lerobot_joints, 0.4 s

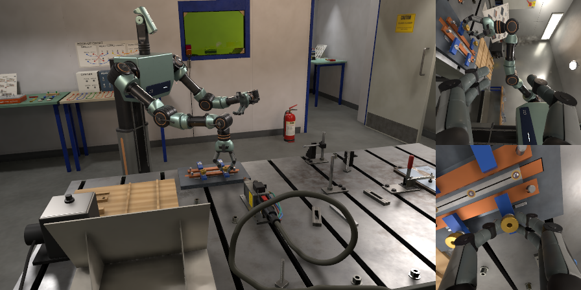R joints 46 -4 49 -3 -95 -19, 644 -202 68, 0 0 -100, 93 36 0, 19, tips 0 -18 145, 12 18 146, -12 18 147. L joints 30 19 74 107 -99 100, 546 144 295, -6 -100 -4, -7 -4 100, 64, tips 0 41 146, 12 -40 147, -12 -40 147. Torso joints 774. Base. Camera 1295 -1477 707, -45 83 -34, 89 46 -4
{"right_j1.pos": 46.5, "right_j2.pos": -3.7, "right_j3.pos": 48.9, "right_j4.pos": -2.6, "right_j5.pos": -95.0, "right_j6.pos": -18.7, "right_grip.pos": 15, "right_thumb_x.pos": 0.0, "right_thumb_y.pos": -18.3, "right_thumb_z.pos": 145.3, "right_index_x.pos": 11.5, "right_index_y.pos": 18.3, "right_index_z.pos": 146.4, "right_middle_x.pos": -11.5, "right_middle_y.pos": 17.9, "right_middle_z.pos": 146.7, "left_j1.pos": 29.8, "left_j2.pos": 18.7, "left_j3.pos": 74.1, "left_j4.pos": 106.7, "left_j5.pos": -99.1, "left_j6.pos": 100.3, "left_grip.pos": 51, "left_thumb_x.pos": 0.0, "left_thumb_y.pos": 41.2, "left_thumb_z.pos": 145.7, "left_index_x.pos": 11.5, "left_index_y.pos": -39.9, "left_index_z.pos": 146.6, "left_middle_x.pos": -11.5, "left_middle_y.pos": -39.9, "left_middle_z.pos": 146.6, "t1.pos": 773.6, "forward.pos": 0.0, "left.pos": 0.0, "turn_left.pos": 0.0}

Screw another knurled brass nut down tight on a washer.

{"right_j1.pos": 46.7, "right_j2.pos": -3.8, "right_j3.pos": 48.5, "right_j4.pos": -2.6, "right_j5.pos": -94.7, "right_j6.pos": 34.7, "right_grip.pos": 4, "right_thumb_x.pos": 0.0, "right_thumb_y.pos": 4.6, "right_thumb_z.pos": 134.5, "right_index_x.pos": 11.5, "right_index_y.pos": -0.2, "right_index_z.pos": 139.6, "right_middle_x.pos": -11.5, "right_middle_y.pos": -1.7, "right_middle_z.pos": 138.9, "left_j1.pos": 29.8, "left_j2.pos": 18.7, "left_j3.pos": 74.0, "left_j4.pos": 106.7, "left_j5.pos": -99.1, "left_j6.pos": 100.3, "left_grip.pos": 51, "left_thumb_x.pos": 0.0, "left_thumb_y.pos": 40.7, "left_thumb_z.pos": 145.3, "left_index_x.pos": 11.5, "left_index_y.pos": -39.7, "left_index_z.pos": 146.8, "left_middle_x.pos": -11.5, "left_middle_y.pos": -39.7, "left_middle_z.pos": 146.8, "t1.pos": 773.6, "forward.pos": 0.0, "left.pos": -0.1, "turn_left.pos": 0.0}
